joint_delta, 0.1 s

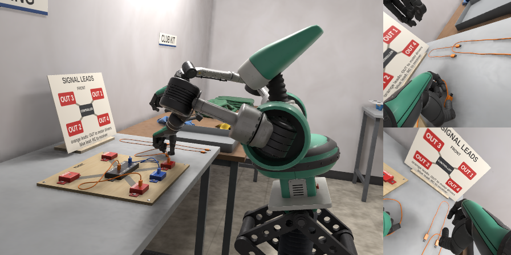R joints 149 61 -120 104 -93 67 -137, 581 -272 156, 0 -1 -100, 100 -1 0, 12, tips 18 27 106, 17 66 108, 6 44 74, -10 40 66, -21 39 60. L joints 123 10 -110 97 74 -49 61, 508 -139 8, 0 0 -100, -79 61 0, 12, tips 18 -28 106, 18 -66 107, 7 -43 74, -10 -40 66, -21 -39 60. Torso joints 159. Base. Camera 46 1324 419, 24 -95 -19, -96 -26 8

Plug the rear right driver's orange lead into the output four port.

R502500501500501502500501t500500500i500500500m500500500r500500500l500500500 L512507506501518496486501t500501501i500500500m500500499r500500500l500500500 T499 B500500500
